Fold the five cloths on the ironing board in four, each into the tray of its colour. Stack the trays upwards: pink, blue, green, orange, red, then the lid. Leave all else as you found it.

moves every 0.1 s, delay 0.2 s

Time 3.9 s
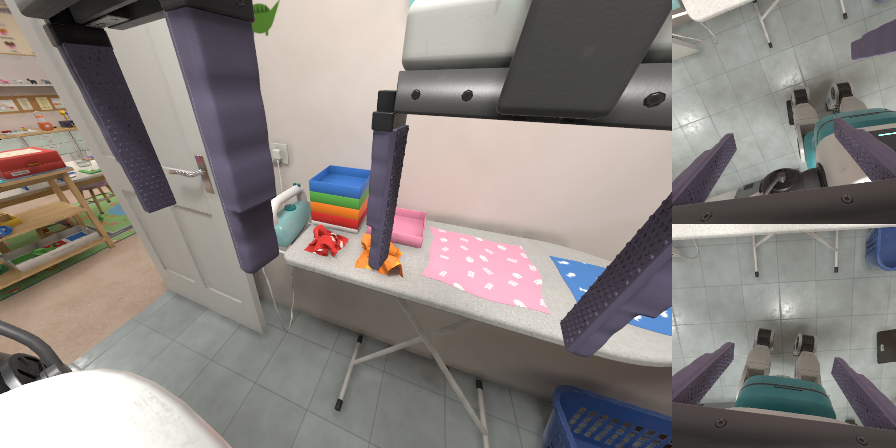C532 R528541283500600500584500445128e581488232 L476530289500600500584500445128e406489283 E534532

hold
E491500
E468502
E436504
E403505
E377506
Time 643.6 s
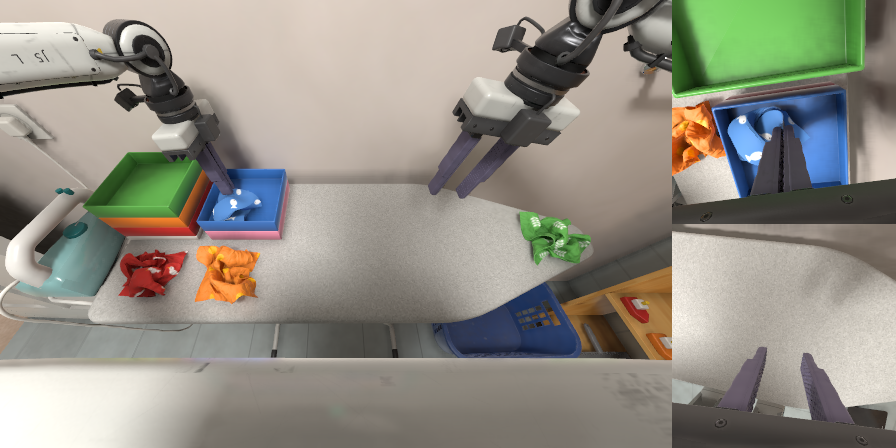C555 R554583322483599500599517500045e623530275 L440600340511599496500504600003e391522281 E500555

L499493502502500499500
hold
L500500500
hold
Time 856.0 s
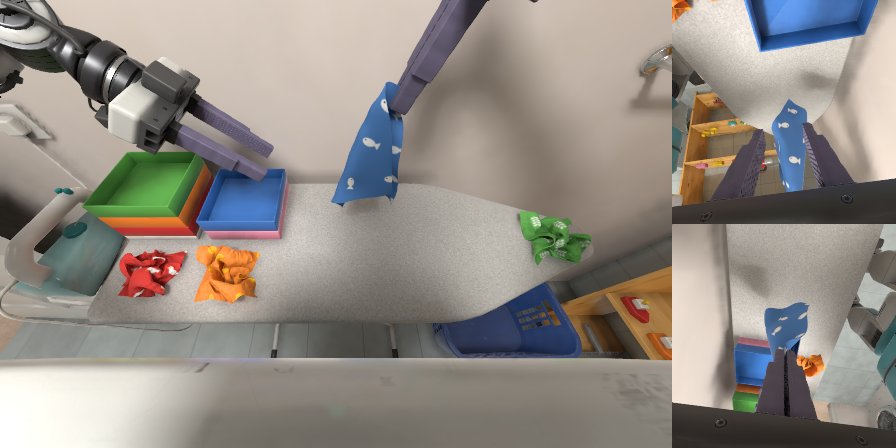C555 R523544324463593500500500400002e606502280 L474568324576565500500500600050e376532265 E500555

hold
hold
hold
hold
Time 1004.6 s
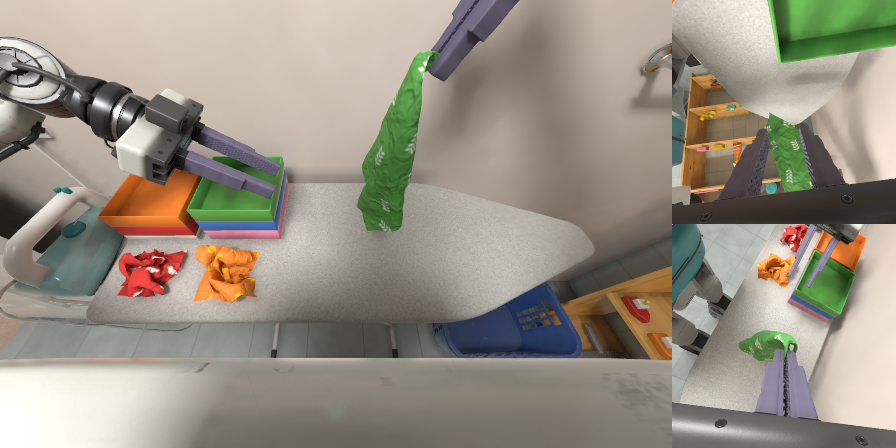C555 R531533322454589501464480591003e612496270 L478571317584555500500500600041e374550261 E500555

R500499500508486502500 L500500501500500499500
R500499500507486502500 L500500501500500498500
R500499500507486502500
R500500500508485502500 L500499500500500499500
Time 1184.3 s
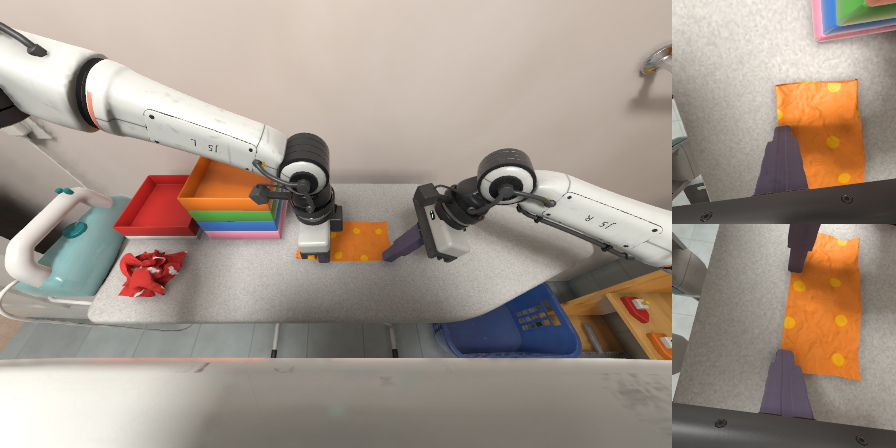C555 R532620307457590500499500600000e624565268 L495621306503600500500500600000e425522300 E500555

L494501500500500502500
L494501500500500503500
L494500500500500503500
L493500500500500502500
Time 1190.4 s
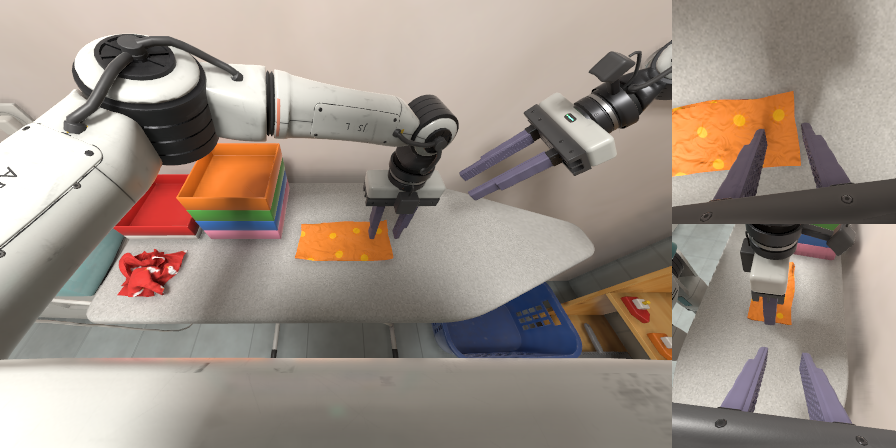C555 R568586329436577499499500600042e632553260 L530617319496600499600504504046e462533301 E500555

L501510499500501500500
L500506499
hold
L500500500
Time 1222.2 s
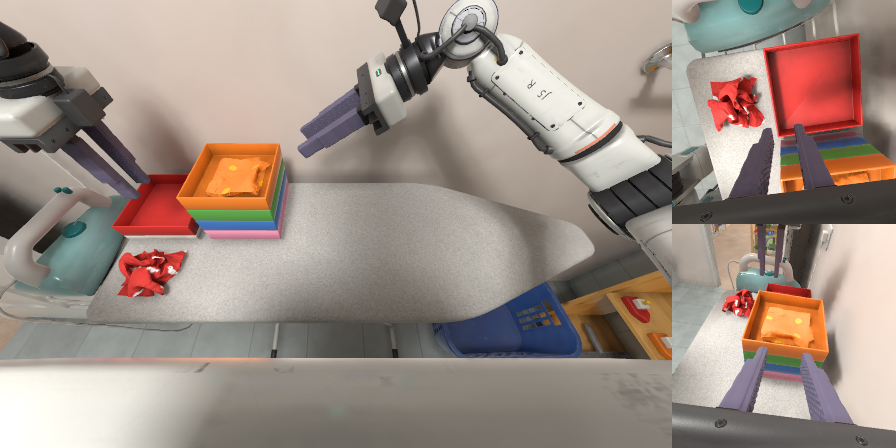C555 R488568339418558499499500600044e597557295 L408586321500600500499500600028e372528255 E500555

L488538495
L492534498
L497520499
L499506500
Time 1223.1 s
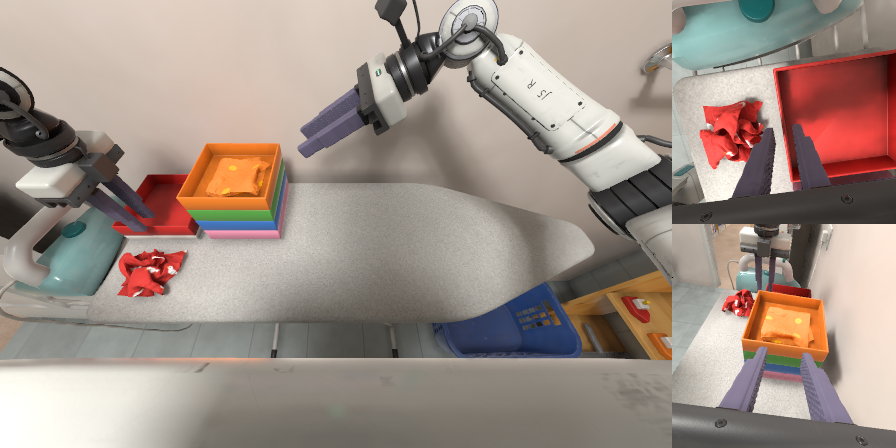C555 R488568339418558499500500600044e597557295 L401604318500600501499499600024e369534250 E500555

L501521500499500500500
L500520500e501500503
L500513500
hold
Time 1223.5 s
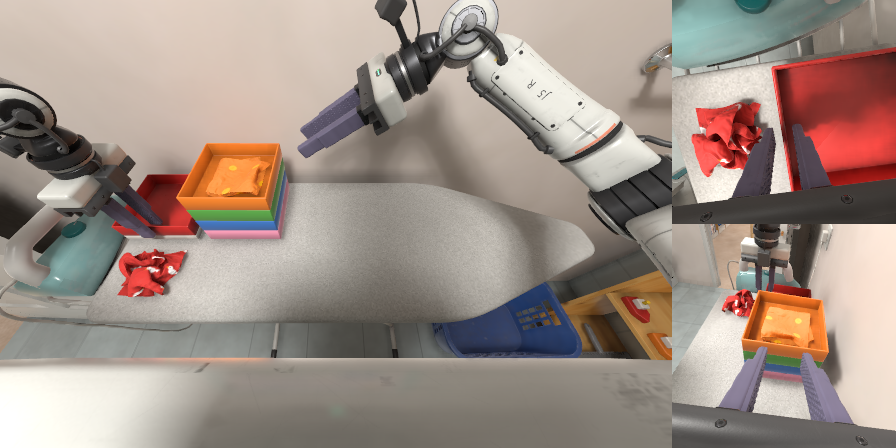C555 R488569339418558499500500600044e597557294 L401612318500600499499501600024e370535251 E500555

hold
hold
L500499500500500500476
hold
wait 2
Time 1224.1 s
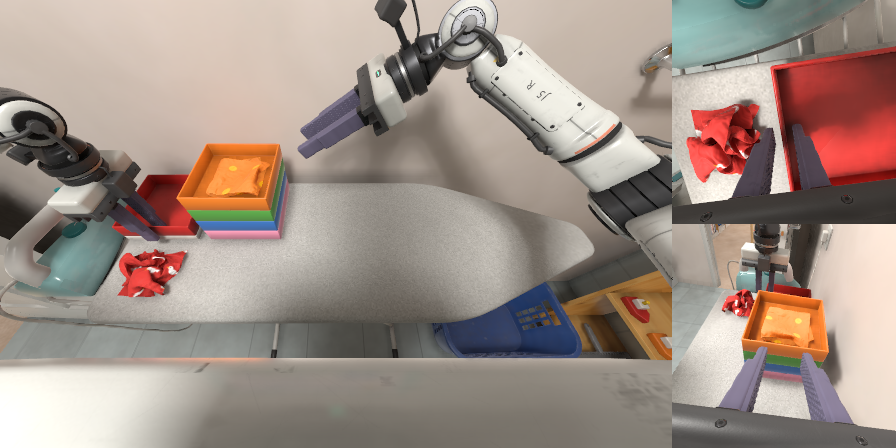C555 R488569339418558499500500600044e597557294 L401613318500600499499501600024e370535251 E500555

hold
hold
hold
hold
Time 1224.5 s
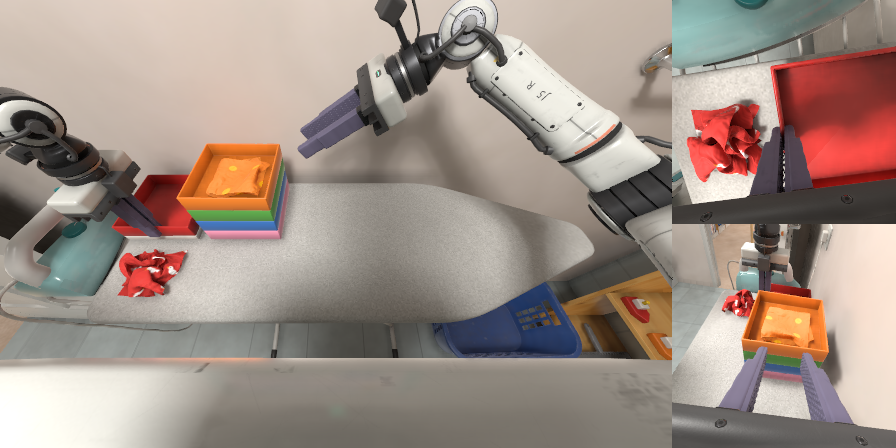C555 R488569339418558499500500600044e597557294 L401613318500600500499500600004e370535251 E500555

L500499500
L500497500
L500495500
L500494500
L500493500
L500493500501500500500
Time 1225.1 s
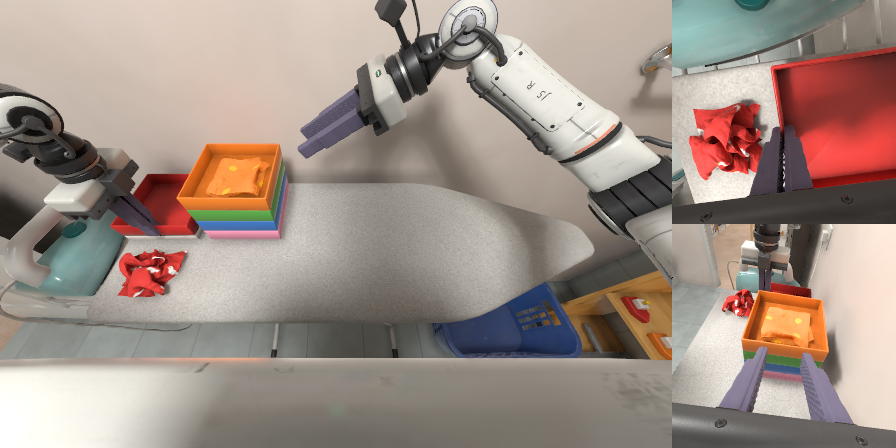C555 R488569339418558499500500600044e597557294 L401611318500600499499501600004e370535251 E500555

L500494500
L500494500
L500494500
L500494500
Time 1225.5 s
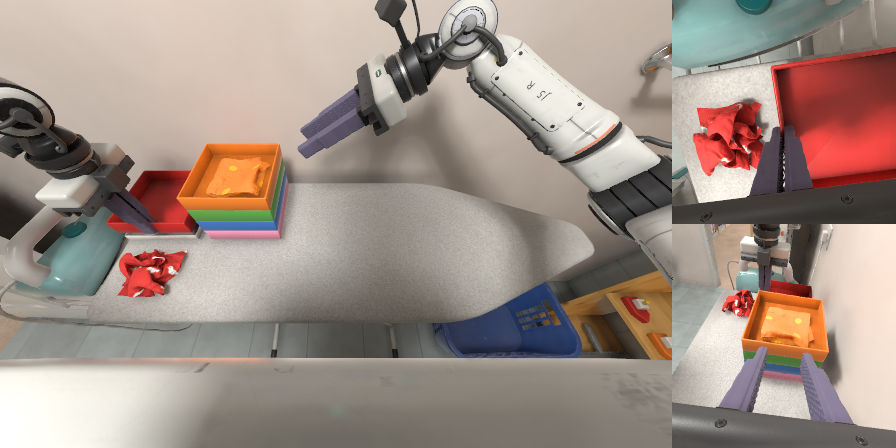C555 R488569339418558499500500600044e597557294 L401608318500600500499500600004e369534251 E500555

L500494500
L500494500
L500494500
L500494500
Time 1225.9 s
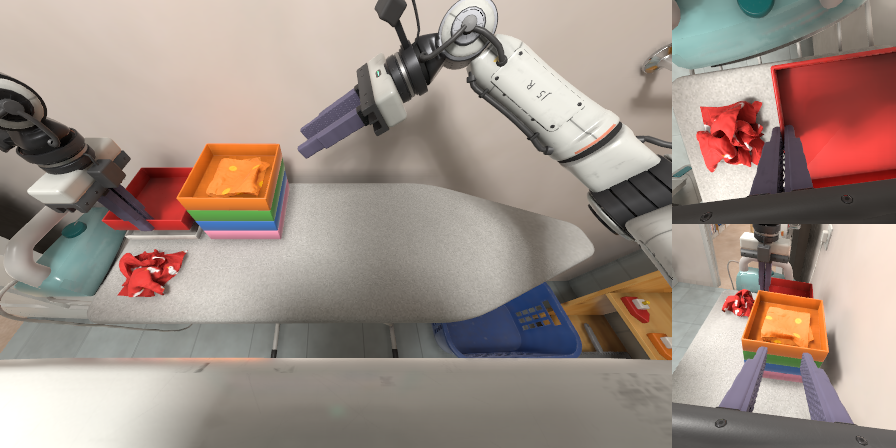C555 R488569339418558499500500600044e597557294 L401606318500600500499500600004e369534250 E500555

L500494500
L500494500
L500494500
L500494500
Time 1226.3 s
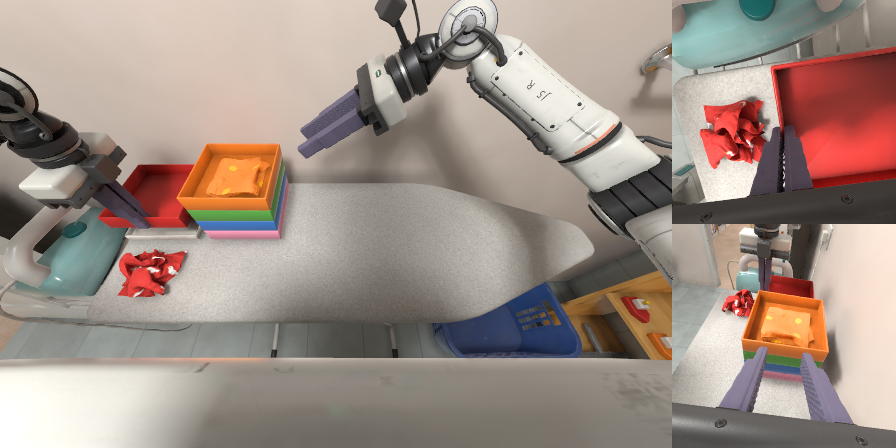C555 R488569339418558499500500600044e597557294 L401603318500600500499500600004e369533250 E500555

L500494500
L500494501
L500494501
L500496500
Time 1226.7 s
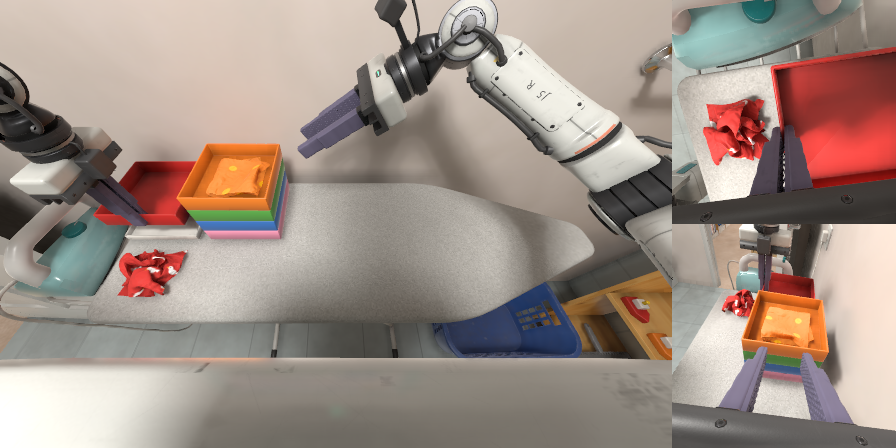C555 R488569339418558499500500600044e597557294 L401601318500600500499500600004e369533250 E500555

hold
hold
L500489500
L500479500
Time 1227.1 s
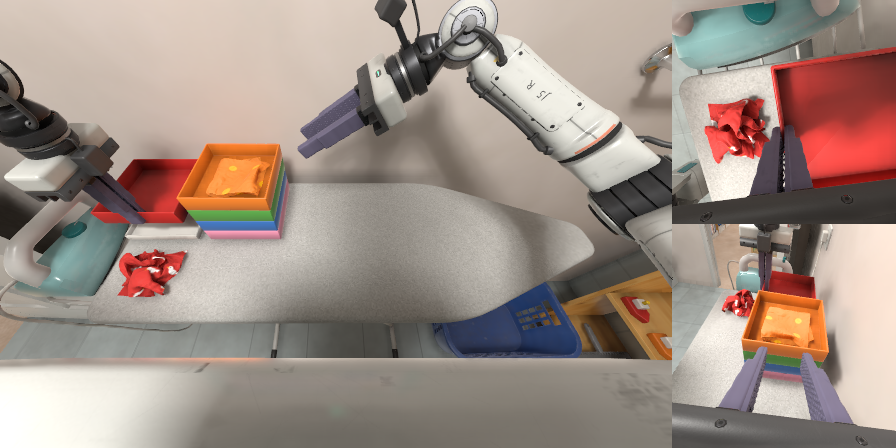C555 R488569339418558499500500600044e597557294 L401600318500600500499500600004e369533250 E500555

L501473501501501500500
L501471501
L501470500
L502471500
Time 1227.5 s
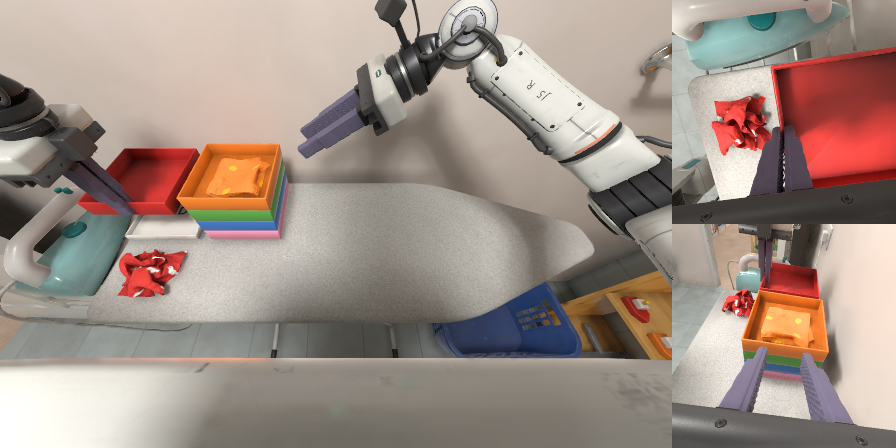C555 R488569339418558499500500600044e597557294 L402588318500600500500500600004e370531250 E500555

L503474500e503490504
L505477500e503490504
L503486500e502494502
hold
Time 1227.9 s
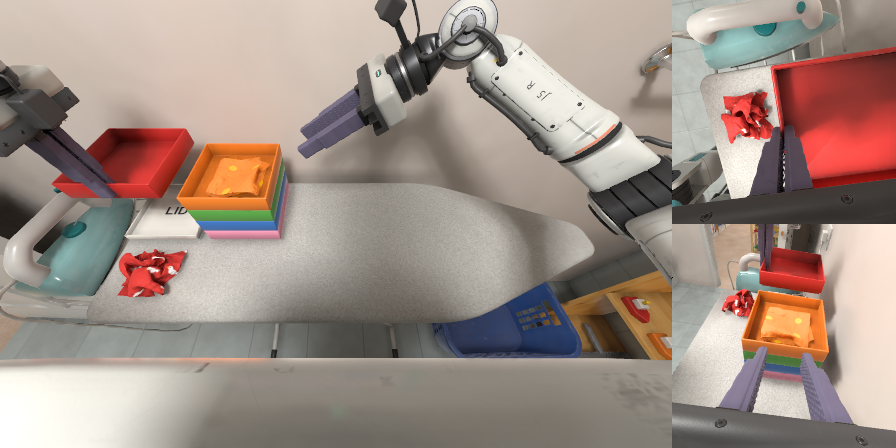C555 R488569339418558499500500600044e597557294 L403578318500600500500500600004e371527252 E500555

hold
hold
L513498500
L526495501
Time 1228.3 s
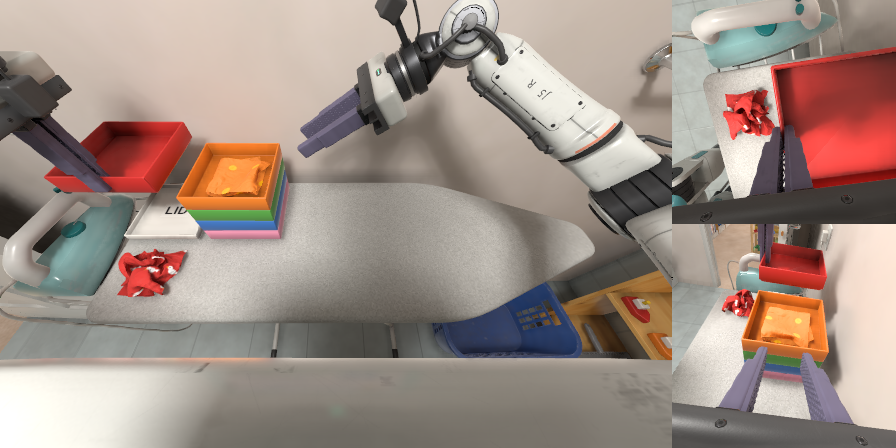C555 R488568339418558499500500600044e597557295 L404577318500600500500500600004e371526252 E500555

L533495501
L536498501500499500500
L538500501
L540500501e513488519
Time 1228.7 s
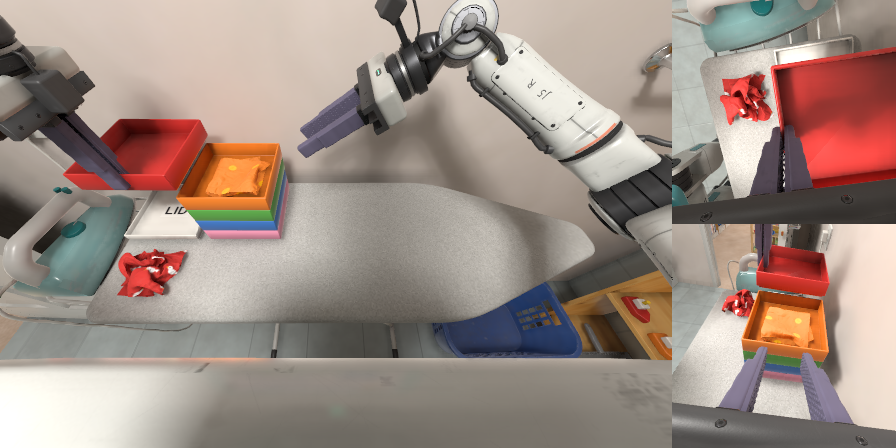C555 R488568339418558499500500600044e597556295 L416575319499600500500500600004e374523258 E500555

L541500500
L541501500
L539502501
L536503501
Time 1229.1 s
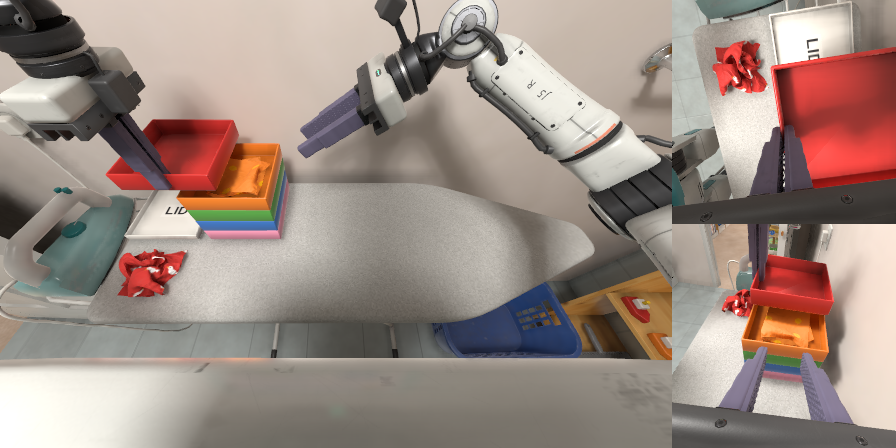C555 R488569339418558499500500600044e597557295 L436576319499600500499500600004e381519268 E500555

L533505500
L528506500
L517504500
hold
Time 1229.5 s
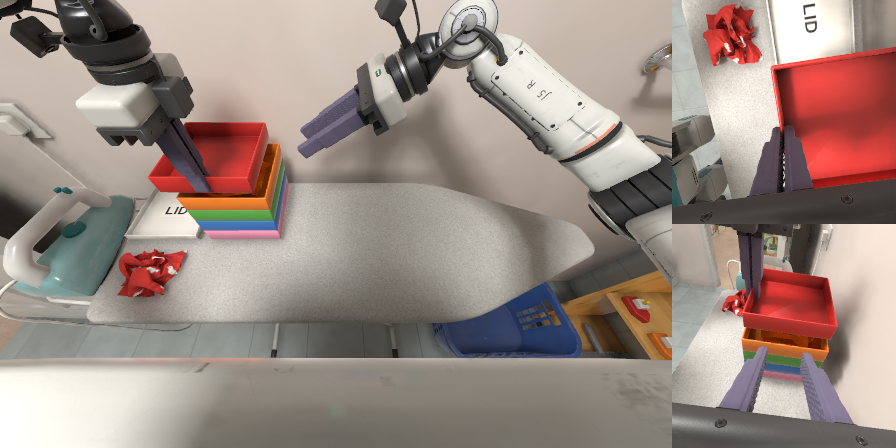C555 R488569339418558499500500600044e597557294 L449578319499600500499500600004e388517276 E500555

hold
hold
hold
hold
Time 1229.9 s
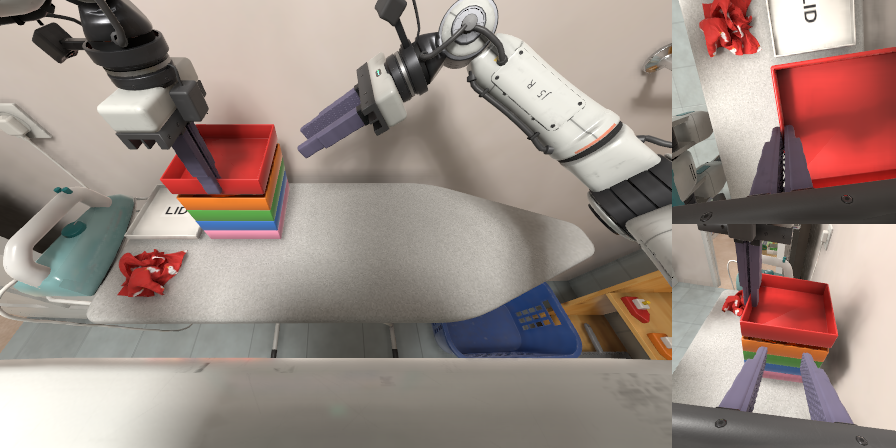C555 R488569339418558499500500600044e597557294 L450578319500600500499500600004e388517276 E500555

L500500500
L500502500
L500503499
L500503499
L500503500
L500504500e500498499
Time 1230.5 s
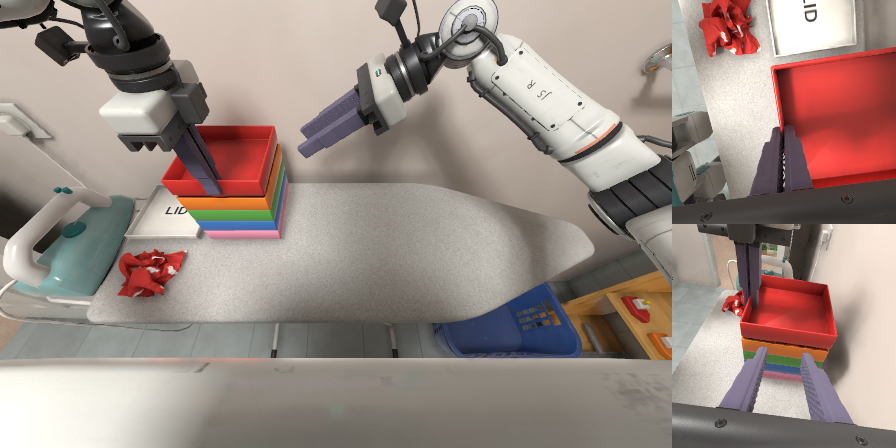C555 R488569339418558499500500600044e597557294 L450579319500600500499500600004e388517276 E500555

L500504500
L500503500
L500502500
L500502500
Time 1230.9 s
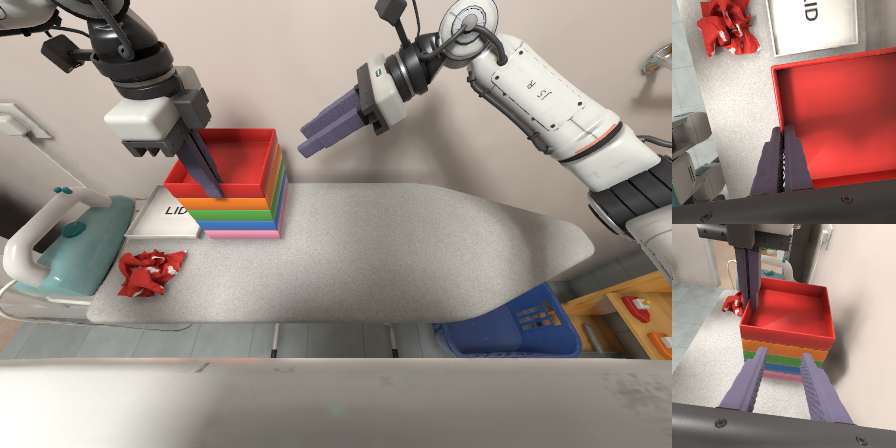C555 R488569339418558499500500600044e597557295 L450581319500600500499500600004e388517276 E500555

hold
L500500500
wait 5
L500500500500500500519
hold
hold
hold
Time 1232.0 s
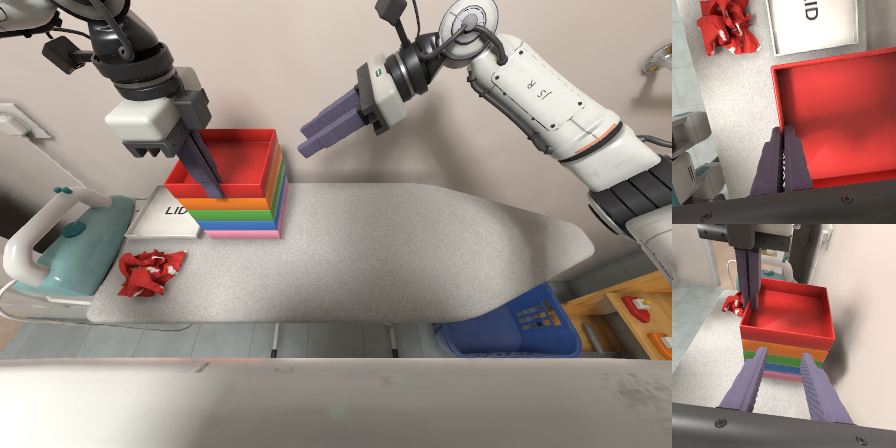C555 R488569339418558499500500600044e597557295 L450581319500600500499500600004e388517276 E500555

hold
hold
L500492500
L500483500500501500500
L500479500
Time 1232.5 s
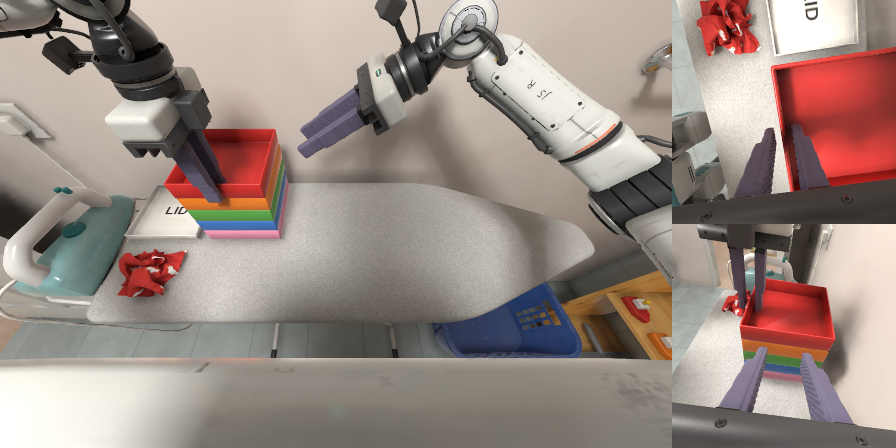C555 R488569339418558499500500600044e597557294 L450580319500600500499500600023e388517276 E500555

L500481500
L500489500
L500497500
hold
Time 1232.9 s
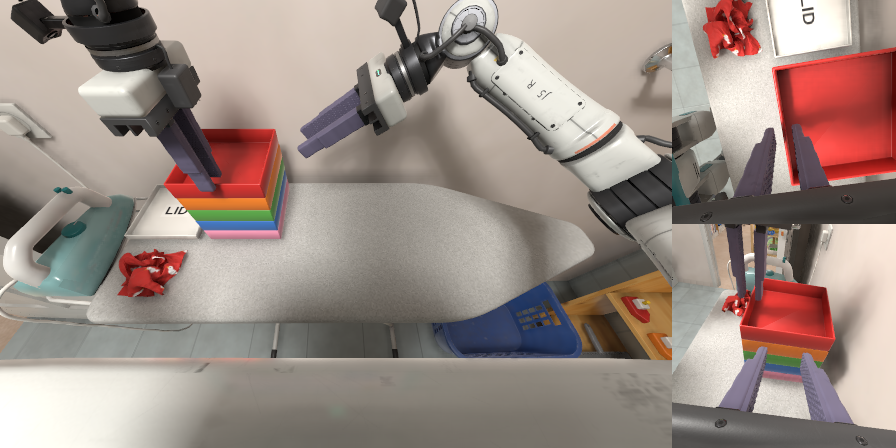C555 R488568339418558499500500600044e597557295 L450572319500600500500500600023e389514276 E500555

hold
L495497495500495500500
L490494489500490500503
L487493487500487500500
L486494486500486500500
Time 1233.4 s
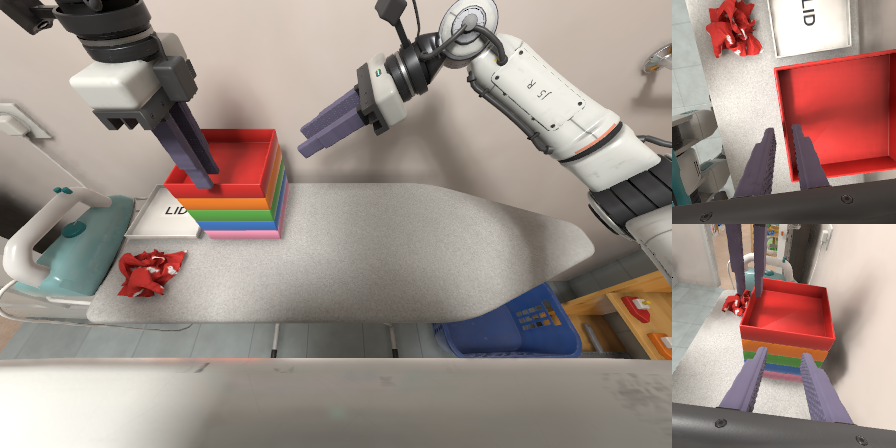C555 R488569339418558499499500600044e597557294 L448571316500600500493500600023e387514274 E500555

L485496487500485500500
L484497487500485500500
L483499487499485500500
L482501487499484500500
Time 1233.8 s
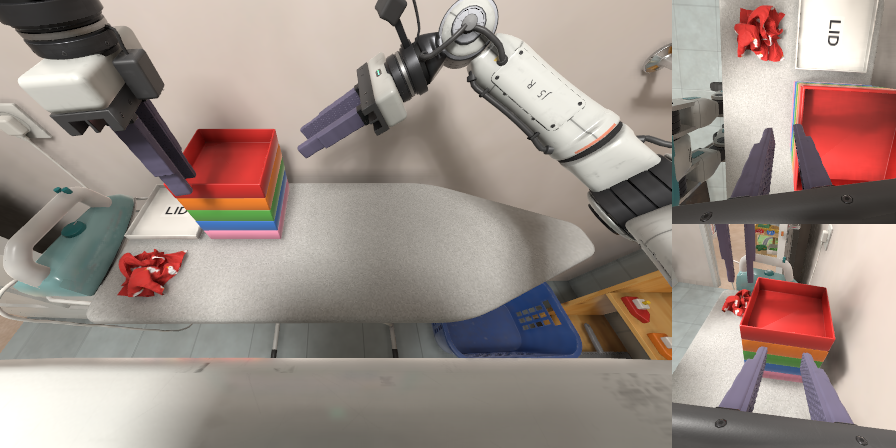C555 R488568339418558499499500600044e597557295 L441569311500600501471499596026e381515267 E500555

L481504487500483500500e487505480
L480506488500483500500
L480507488500483500500
L479509489499483500500
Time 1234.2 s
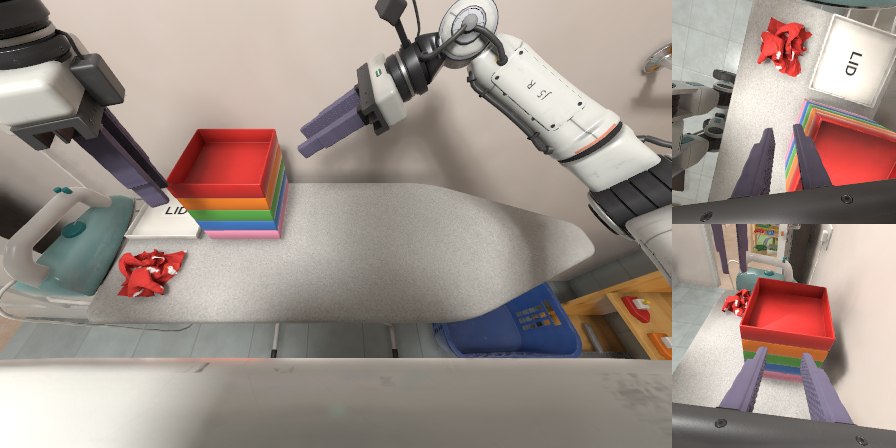C555 R488569339418558499499500600044e597557294 L434570306500600501451500587026e376518258 E500555

L478510489499482500500
L477511488500482501503
L477512489500482501500
L477512489500482500500
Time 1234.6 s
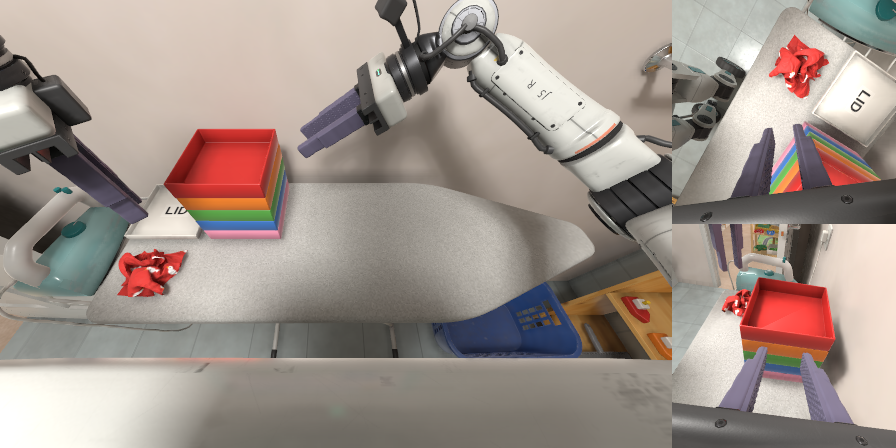C555 R488568339418558499499500600044e597557294 L425574300501600500429501571026e370524249 E500555

L475514488500482500500
L473515488500483500500
L472517488499483500500
L472520489499483501500
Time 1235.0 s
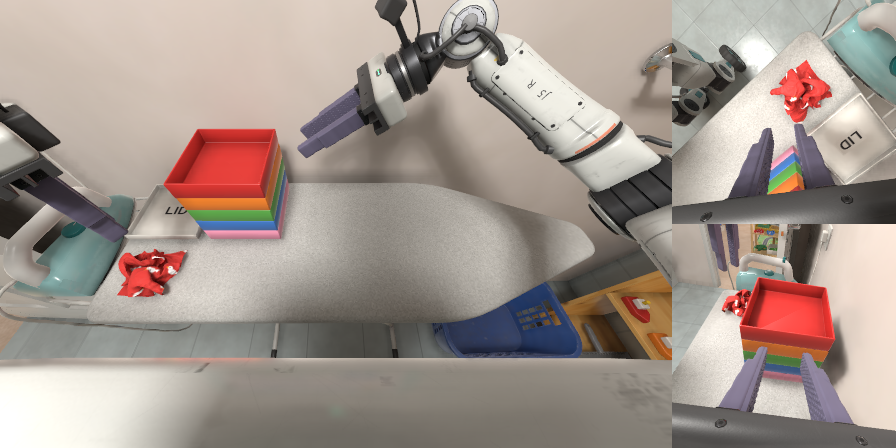C555 R488568339418558499499500600044e597557295 L414580295501600501413500549029e367533238 E500555

L473522490500483501500
L475523490500484501500
L478524491500484500500
L482526494500485500500
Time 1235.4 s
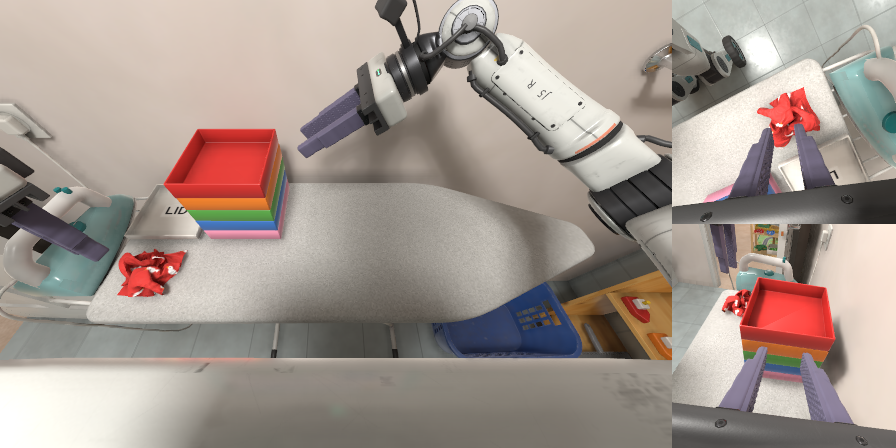C555 R488568339418558499499500600044e597557295 L401590290500600500402500522029e365541226 E500555

L486528496500489499500
L490530496500493498500e503511487
L493533497500495498500e502511488
L495532499501497498500
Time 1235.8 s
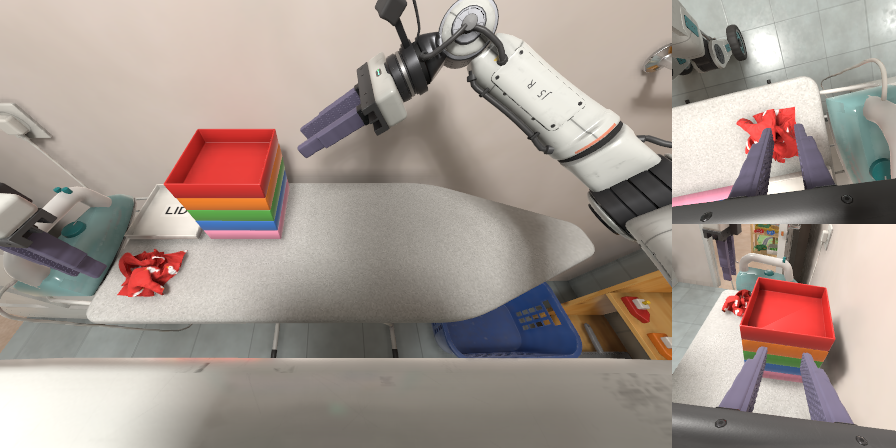C555 R488569339418558499500500600044e597557294 L394603287502600499400502504029e366546218 E500555

L497520499500498499500
L499506499
hold
hold
